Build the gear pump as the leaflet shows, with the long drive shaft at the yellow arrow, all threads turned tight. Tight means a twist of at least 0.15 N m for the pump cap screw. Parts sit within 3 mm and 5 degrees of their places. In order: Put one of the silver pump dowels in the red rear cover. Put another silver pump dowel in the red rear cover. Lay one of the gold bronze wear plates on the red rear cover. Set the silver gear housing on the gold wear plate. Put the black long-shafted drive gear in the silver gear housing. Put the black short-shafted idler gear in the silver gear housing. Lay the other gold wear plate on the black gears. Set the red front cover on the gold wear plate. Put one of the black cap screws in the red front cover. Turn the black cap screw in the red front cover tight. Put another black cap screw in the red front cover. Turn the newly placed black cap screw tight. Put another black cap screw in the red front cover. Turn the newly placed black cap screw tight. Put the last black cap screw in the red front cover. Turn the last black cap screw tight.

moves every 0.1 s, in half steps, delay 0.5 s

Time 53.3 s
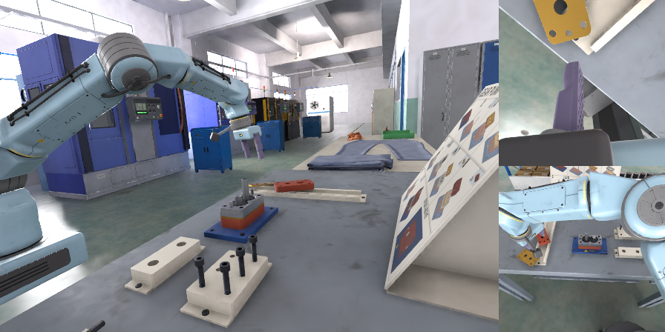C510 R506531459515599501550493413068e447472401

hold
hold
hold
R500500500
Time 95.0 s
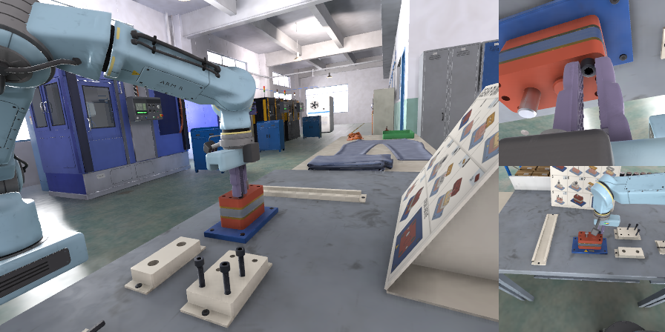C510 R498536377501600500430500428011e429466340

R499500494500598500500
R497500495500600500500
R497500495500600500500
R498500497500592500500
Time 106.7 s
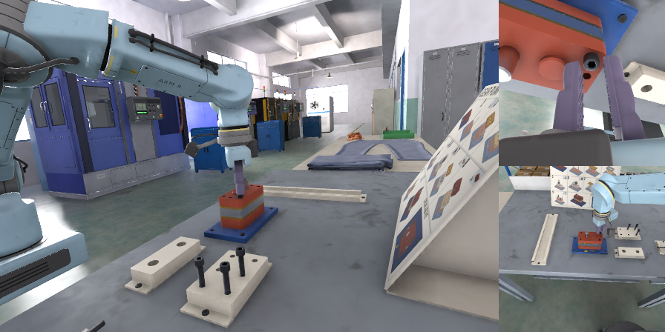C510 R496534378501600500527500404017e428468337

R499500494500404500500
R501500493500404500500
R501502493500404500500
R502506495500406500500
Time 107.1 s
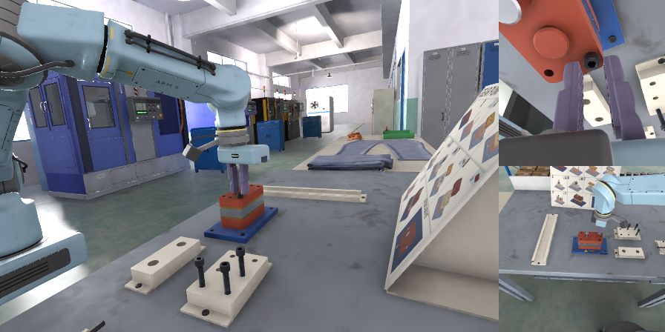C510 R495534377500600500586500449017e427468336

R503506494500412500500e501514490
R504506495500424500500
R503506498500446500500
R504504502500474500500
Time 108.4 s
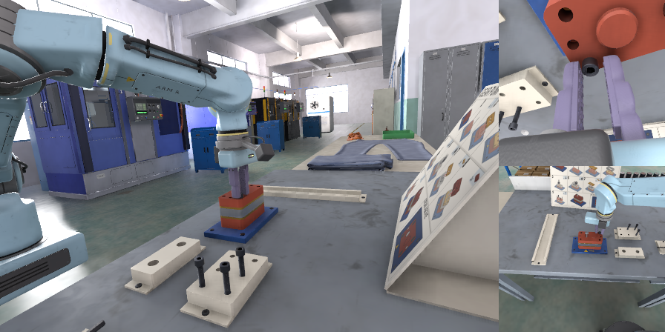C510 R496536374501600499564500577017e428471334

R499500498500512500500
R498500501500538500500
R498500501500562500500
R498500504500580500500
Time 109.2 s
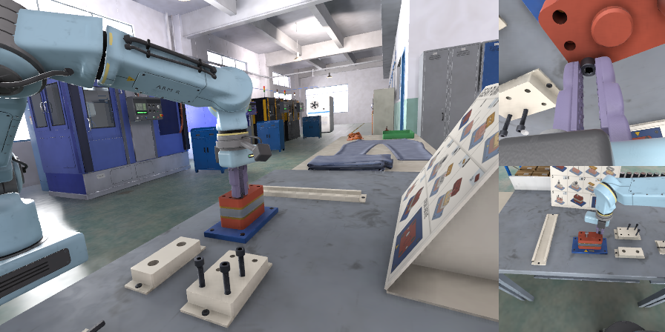C510 R496536375501600499582500558011e428471335

R502500503500598500500
R502500503500598500500
R504500502500600500500
R504500502500600500500
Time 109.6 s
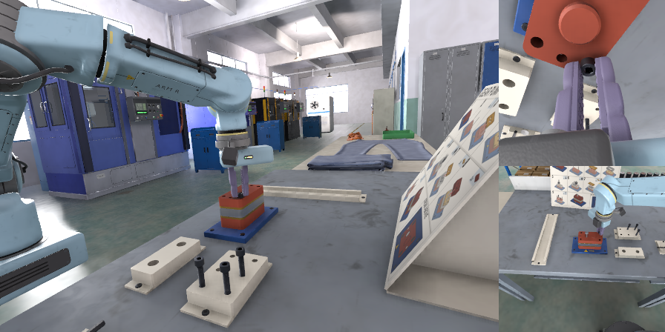C510 R496536376500600500600500500011e428470336

R505500502500598500500
R504500500500598500500
R506500499500600500500
R505500497500600500500
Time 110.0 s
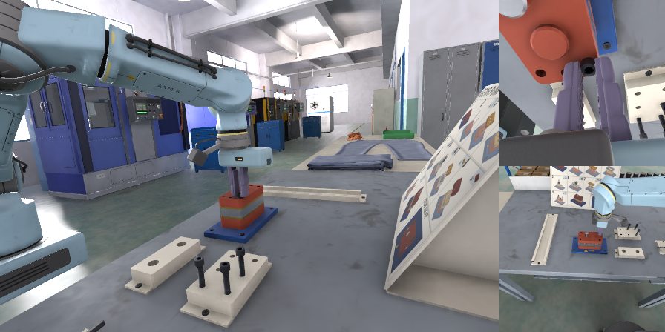C510 R496536377501600500573500432011e428469336

R505500497500600500500
R504500495500600500500
R504500495500598500500
R503500494500598500500
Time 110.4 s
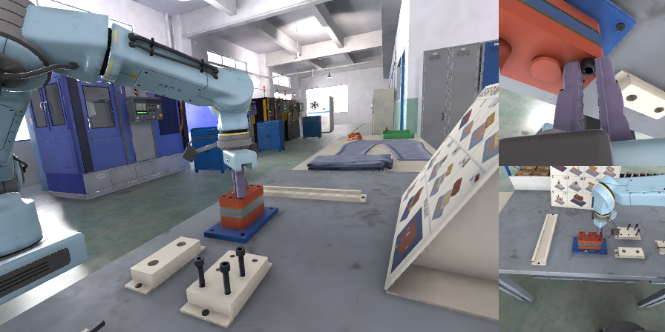C510 R497536377501600500508500400010e428468338

R503500494500600500500
R502500495501600502500
R501500493501598502500
R501500493500590500500
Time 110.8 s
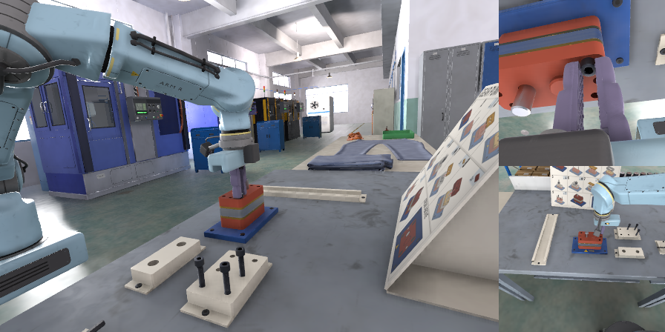C510 R498536377501600500438501422010e429467339

R499500494498576501500
R498500497498552501500
R497500499500522500500
hold
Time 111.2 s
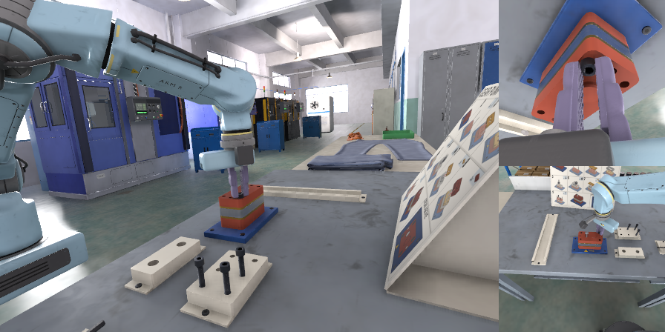C510 R498536376501600500401501485011e428465341

hold
R497500499500524500500
R497500499500548500500
R496500500501566502500
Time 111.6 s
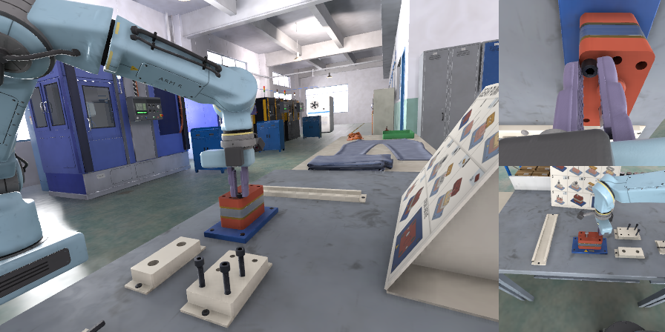C510 R498536375501600499405501531012e428464342

R494500501501574502500
R494500501500570500500
R495500503500558500500
R498500504500542500500
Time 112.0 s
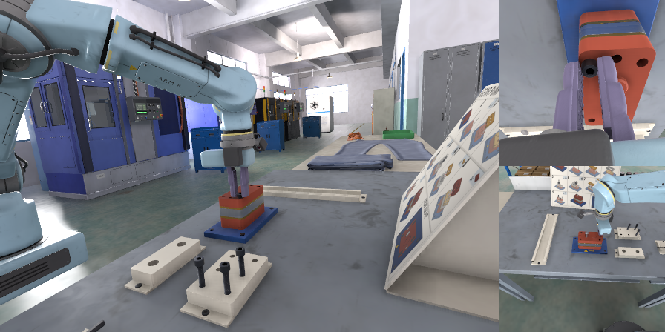C510 R498536375501600500410501544012e428463342

R498500504500528500500
R498500504501514502500
hold
hold
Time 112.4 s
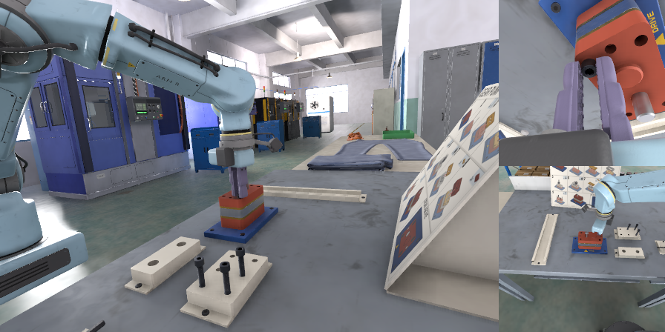C510 R497536375501600499447501585011e427461344

R498500504502508499500
R498500504502514499500
R498500504500510500500
hold
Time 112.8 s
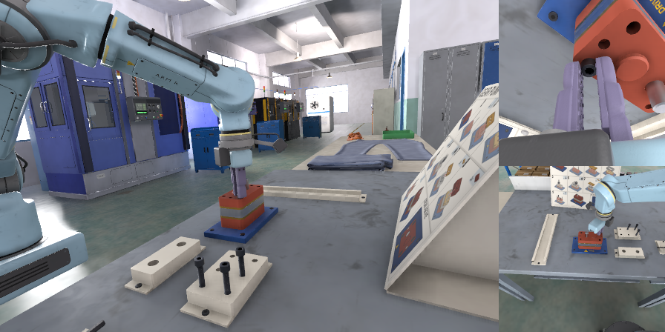C510 R497536375500600499458501591011e427460344

hold
R498500504501500502510
R498500504501500502505
hold
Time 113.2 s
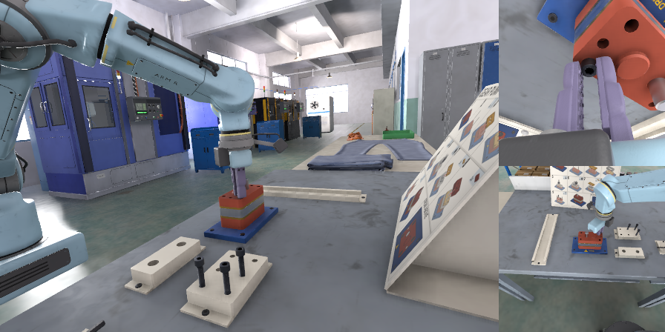C510 R497536375501600499465501594011e427460344

hold
hold
R499500503
R500500500
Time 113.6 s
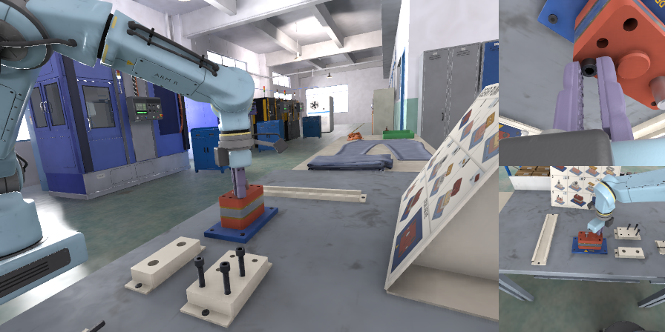C510 R497536375501600499465501594015e427460345

hold
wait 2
R500494500
R500488500
R501478497500496500500
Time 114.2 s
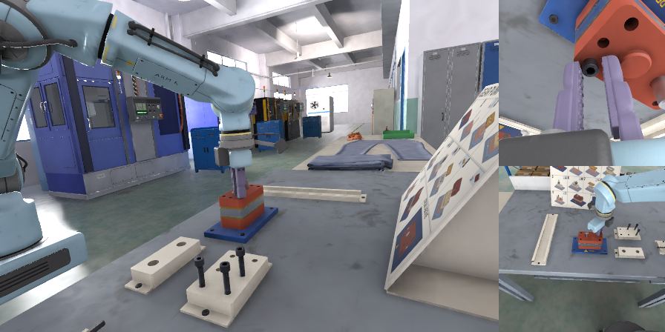C510 R497536374500600500465501594016e427460344

R500472491500488500503
R501472477500468500500
R501480465500448500500e488506475
R501492453500432500500e491530452
R502502446500422500500e491536448
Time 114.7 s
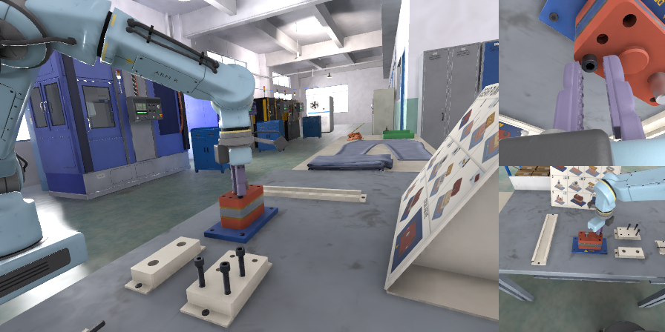C510 R497533374500600500463500593017e426459345

R503506441500416500500e489526460
R502506443500416500500e488518470
R500506443500416500500
R501506442500416500500
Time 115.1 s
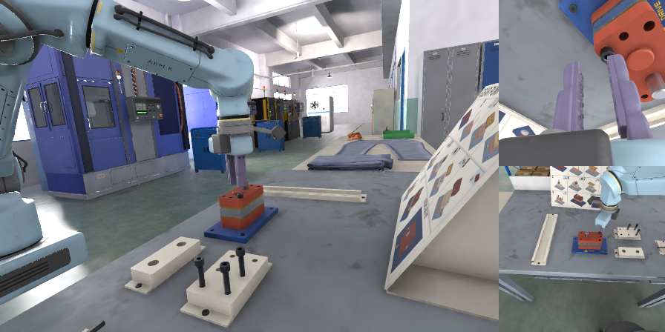C510 R497529367501600500433501574019e424461339

R501506444500416500500
R502506443500416500500
R501506442500416500500
R501510444498416501500
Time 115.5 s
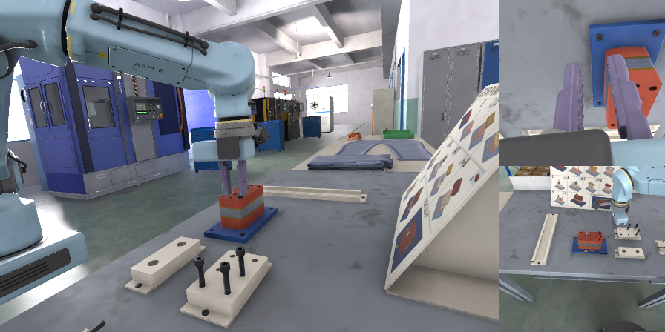C510 R498530354501600500402501520019e421466331

R500514447498416501500
R501520453500424500500
R501526465499440498500
R500526479499462498500
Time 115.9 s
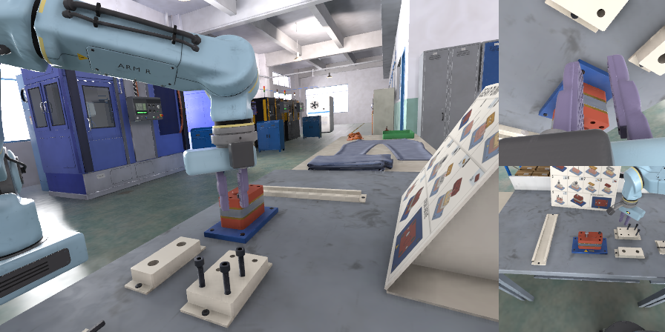C510 R498532340501600500413501451019e419469326

R501520493500482500500
R499510498
hold
hold
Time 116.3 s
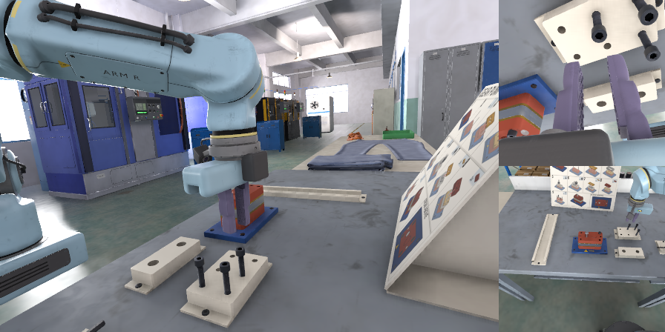C510 R498537331501600500448500415019e418473323

hold
R501504502
R501508502
R500514500
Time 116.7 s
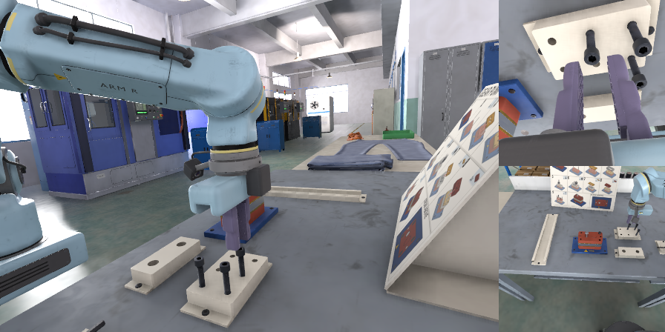C510 R498539330501600500452500412019e418475322

R500518500
R500516500
R500510500
R498502497
R499500494
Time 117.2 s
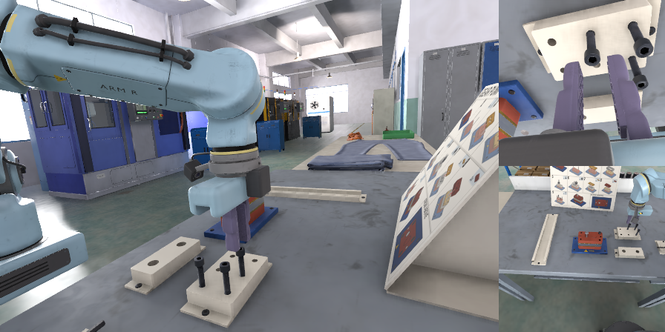C510 R498540331501600500452500412019e419475321

hold
R500500500
R500500500500500500481
hold
